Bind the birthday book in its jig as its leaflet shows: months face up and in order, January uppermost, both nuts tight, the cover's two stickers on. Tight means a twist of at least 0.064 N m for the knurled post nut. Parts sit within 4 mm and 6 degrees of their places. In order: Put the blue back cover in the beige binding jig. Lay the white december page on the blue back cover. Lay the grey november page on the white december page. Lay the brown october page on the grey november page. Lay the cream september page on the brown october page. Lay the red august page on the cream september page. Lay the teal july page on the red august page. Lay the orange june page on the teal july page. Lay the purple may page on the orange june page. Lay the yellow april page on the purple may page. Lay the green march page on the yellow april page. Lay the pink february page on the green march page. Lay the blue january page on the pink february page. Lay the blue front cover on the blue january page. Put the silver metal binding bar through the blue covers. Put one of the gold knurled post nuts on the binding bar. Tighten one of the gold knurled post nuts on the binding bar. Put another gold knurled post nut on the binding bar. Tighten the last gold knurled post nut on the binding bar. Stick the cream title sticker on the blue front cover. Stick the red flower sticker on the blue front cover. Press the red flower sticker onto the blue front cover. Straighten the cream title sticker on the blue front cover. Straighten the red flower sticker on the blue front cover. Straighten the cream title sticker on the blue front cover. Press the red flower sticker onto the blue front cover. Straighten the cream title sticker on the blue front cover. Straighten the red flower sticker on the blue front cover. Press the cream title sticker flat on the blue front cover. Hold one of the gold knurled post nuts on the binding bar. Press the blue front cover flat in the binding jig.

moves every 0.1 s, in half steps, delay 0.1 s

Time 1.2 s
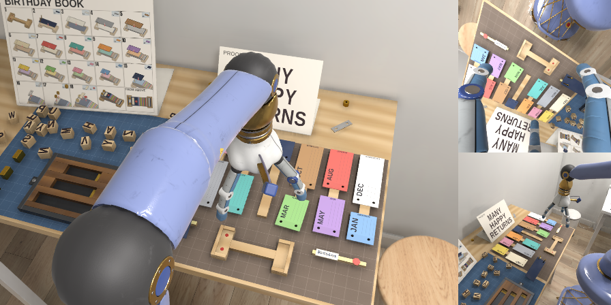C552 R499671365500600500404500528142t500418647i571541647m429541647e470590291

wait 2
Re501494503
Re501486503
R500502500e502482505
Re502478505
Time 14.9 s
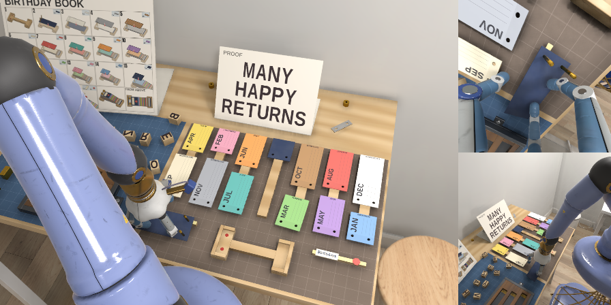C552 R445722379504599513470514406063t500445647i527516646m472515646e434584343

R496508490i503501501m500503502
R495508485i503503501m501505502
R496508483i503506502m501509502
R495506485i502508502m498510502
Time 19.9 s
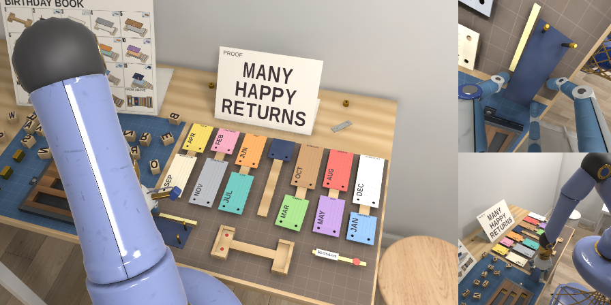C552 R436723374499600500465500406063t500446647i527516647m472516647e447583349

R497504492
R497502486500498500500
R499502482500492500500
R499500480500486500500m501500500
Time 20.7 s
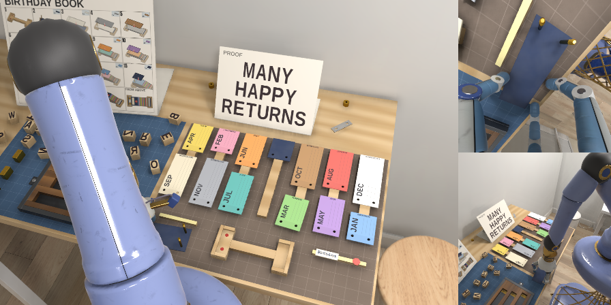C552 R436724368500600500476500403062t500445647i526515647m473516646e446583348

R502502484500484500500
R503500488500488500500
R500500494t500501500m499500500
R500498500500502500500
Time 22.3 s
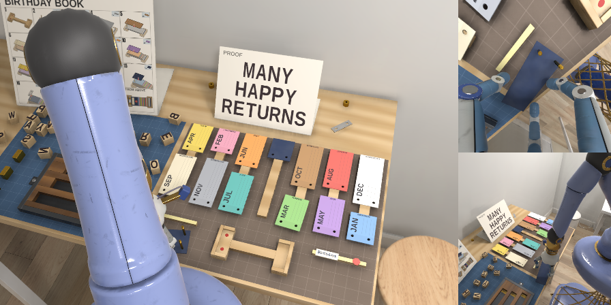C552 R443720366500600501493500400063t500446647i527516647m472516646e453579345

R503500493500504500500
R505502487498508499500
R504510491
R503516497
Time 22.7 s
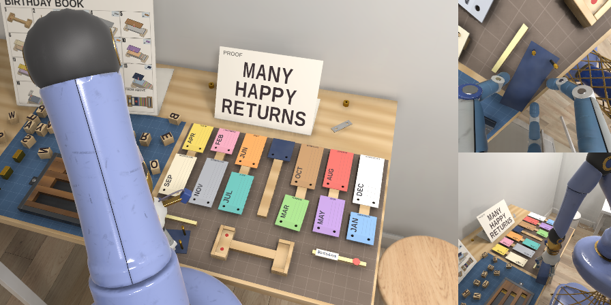C552 R444720365500600500489500401063t500446647i527516647m472516646e453579345

R502516501
R500512500
R498508499
R500506500
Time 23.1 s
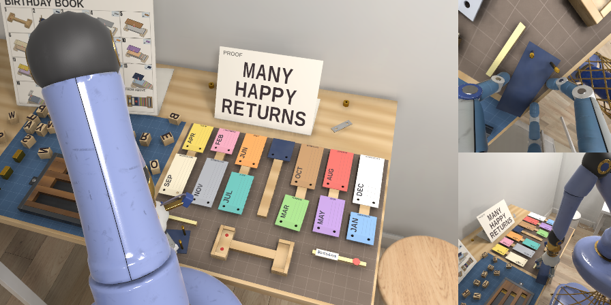C552 R444723365500600500489500401063t500446647i527516647m472516646e452581348

R500502500
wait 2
Rt500511500i494497500m505497501
Rt500514500m505498501
Rt500513500i494497500m505497501
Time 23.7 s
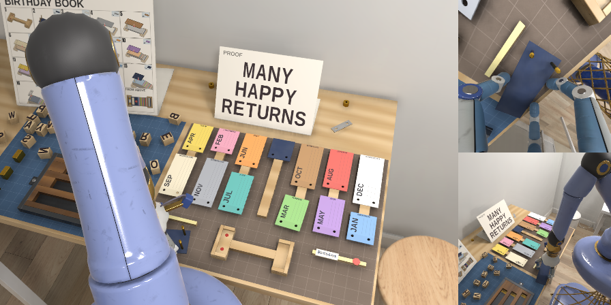C552 R444724365500600500489500401062t500447647i527516647m472516646e452582348

Rt500513499i494496500m506497500
Rt500513499i495495500m506496500
Rt500515498i495493499m507495499
Rt500517496i493490496
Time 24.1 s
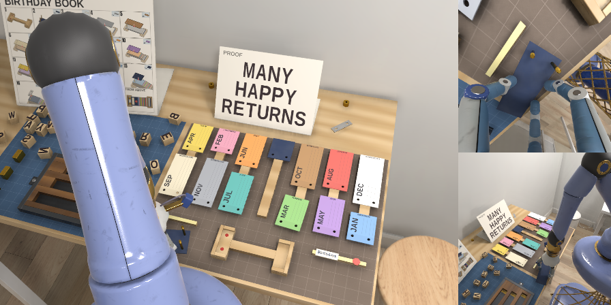C552 R444723365500600500489500401049t500458647i522515648m476515649e452581348

R501504498500500500500t500518496i494488496
Ri494487496
hold
hold
R501486498
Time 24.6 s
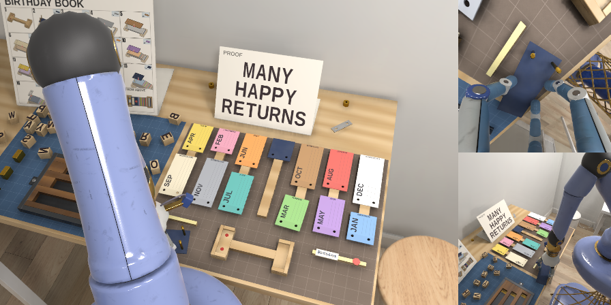C552 R444723365500600500489500401048t500459648i522515649m477516649e452581348

R503466499500504500500
R504448500500522500500t500506498m504494498
R508442501500542500500t500509497m502494499e511458446
R518452503500558500500t500511496
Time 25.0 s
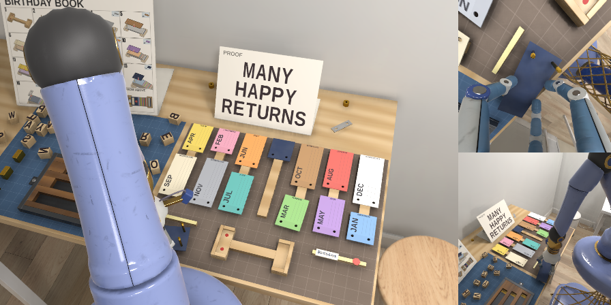C552 R444718365500600500485500401047t500459648i522515649m479516649e455576342

R532468507500570500500t500515496i496489497
R540484508500574500500t500518496
R540494508500576500500t500518496m500496500
R538500507501576498500
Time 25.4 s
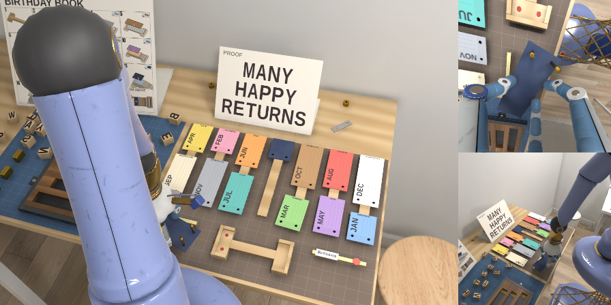C552 R451709366499600501436500423046t500458647i522514649m480515649e457571335

R538502507499576497500
R537502504499576497500
R535500504501576498500
R535500504501578498500e490504504
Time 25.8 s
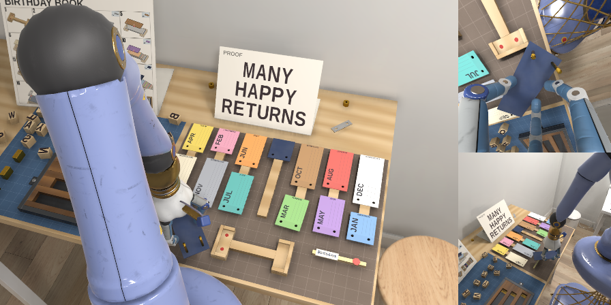C552 R459709368501600501404501472046t500459647i521515649m479515649e458571336

R536502502501578498500e487506505
R534502501501576498500
R534500501501576498500
R535500499499576497500
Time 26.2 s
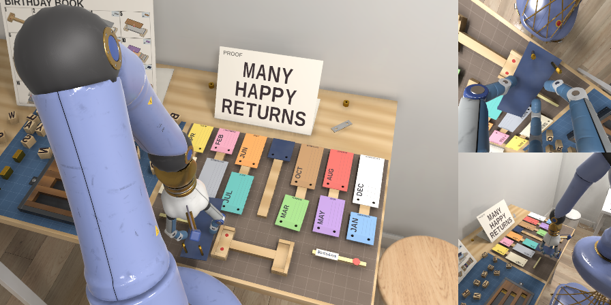C552 R466709368501600501403501524046t500459647i521515649m479515649e456572337

R536502497499576497500
R536502497501576498500
R538502498501576498500
R541502495498576499500e491512516
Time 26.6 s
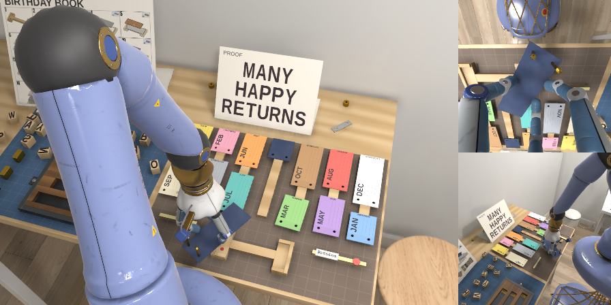C552 R475710368502600499439502579046t500459647i521515649m479515649e455573339

R542502493498574499500
R542500491499574497500
R546502488499572497500
R555508488500562500500
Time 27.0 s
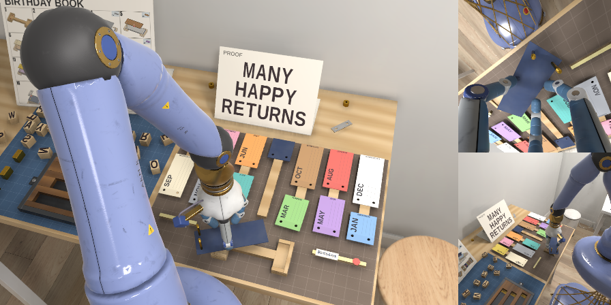C552 R483710367502600497486503599046t500459647i521515649m479515649e455576342

R560514486500548500500
R541522489500526500500
R518528494501508498500
R505522498
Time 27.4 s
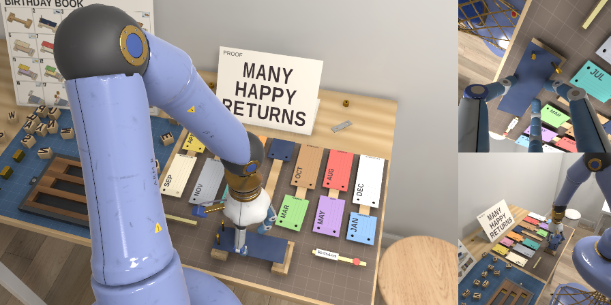C552 R495713364500600496528504596046t500459647i521515649m479515649e461579347

R503510499e500510511
Re495506507
R498500499
hold
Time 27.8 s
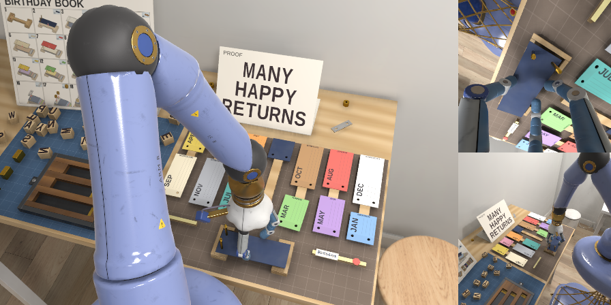C552 R496717364501600496530503595046t500459647i521515649m479515649e462581350

R500500500499500502500
hold
hold
R500502504498502495500
